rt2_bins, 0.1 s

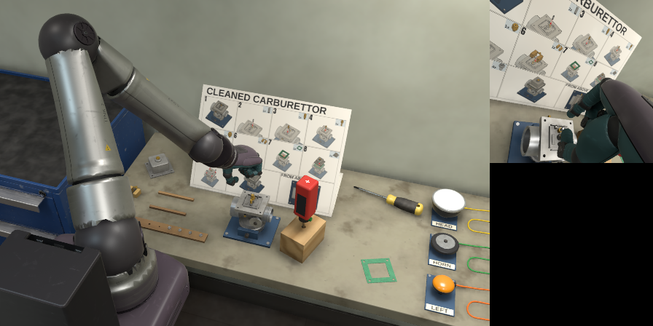R 512 -83 178, 8 -2 -100, 91 -41 8, 10, tips 19 33 112, 15 73 129, 6 43 75, -10 40 66, -22 39 60. Base. Camera -445 -399 1097, 72 23 -65, 30 -95 0

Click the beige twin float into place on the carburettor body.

0 128 128 128 128 128 128 86 128 125 128 128 129 128 128 128 128 128 128 128 128 128 128 128 128 128
